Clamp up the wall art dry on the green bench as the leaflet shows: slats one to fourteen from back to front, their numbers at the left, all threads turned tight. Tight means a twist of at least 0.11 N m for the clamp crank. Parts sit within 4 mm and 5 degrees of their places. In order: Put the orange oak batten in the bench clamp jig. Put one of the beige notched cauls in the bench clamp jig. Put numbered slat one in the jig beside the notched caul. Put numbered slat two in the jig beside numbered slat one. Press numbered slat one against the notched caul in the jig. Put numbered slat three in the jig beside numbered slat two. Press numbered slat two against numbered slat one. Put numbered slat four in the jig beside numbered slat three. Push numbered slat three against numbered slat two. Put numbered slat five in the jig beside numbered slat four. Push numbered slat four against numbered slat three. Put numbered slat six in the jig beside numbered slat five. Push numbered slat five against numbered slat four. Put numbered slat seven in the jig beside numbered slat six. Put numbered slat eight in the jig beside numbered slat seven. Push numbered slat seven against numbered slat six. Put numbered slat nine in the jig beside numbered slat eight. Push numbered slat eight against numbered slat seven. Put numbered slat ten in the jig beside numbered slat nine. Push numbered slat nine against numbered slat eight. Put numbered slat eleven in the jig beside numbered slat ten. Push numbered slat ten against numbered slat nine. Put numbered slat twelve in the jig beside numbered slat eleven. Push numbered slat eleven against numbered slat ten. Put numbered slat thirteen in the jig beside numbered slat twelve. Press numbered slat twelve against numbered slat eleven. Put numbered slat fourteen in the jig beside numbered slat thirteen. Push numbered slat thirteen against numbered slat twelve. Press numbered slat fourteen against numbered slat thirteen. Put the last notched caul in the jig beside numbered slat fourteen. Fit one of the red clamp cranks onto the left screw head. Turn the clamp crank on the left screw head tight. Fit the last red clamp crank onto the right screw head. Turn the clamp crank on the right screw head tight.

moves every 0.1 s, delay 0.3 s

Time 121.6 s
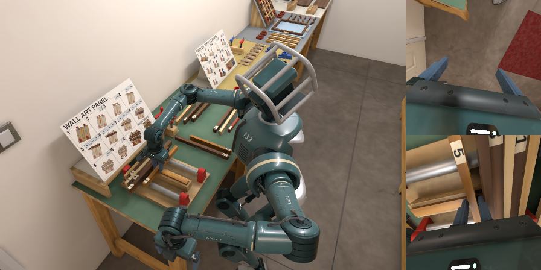C542 R450743457500600501411500546023e484682523 L483709337500600500591500459110e557647325

R510485515
R520485527
R529491540
R533499547
R535503551e528500555
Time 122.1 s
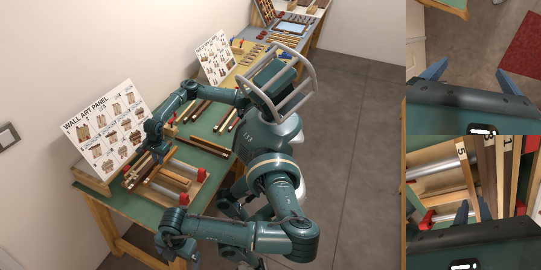C542 R453733461500600501411500546023e487677531 L483709337500600500591500459110e557647325

R535503554e534501555
R531502557500500499500e540500553
R525502558
R521501560
R520500562
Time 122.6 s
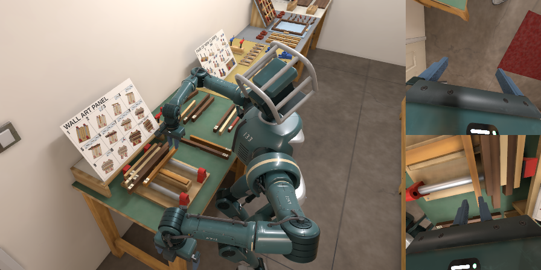C542 R470732487499600501411499546023e502677559 L483709337500600500591500459110e557647325

R519500563
R518500562
R517501562
R516503562
R511507560
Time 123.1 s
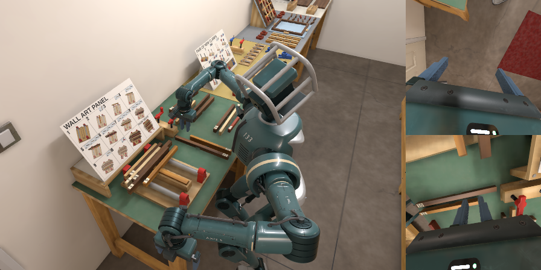C542 R480732519500600500411500546023e531680580 L483709337500600500591500459110e557648325

R505511561
R501516562
R498518560
R497518556
R497515549
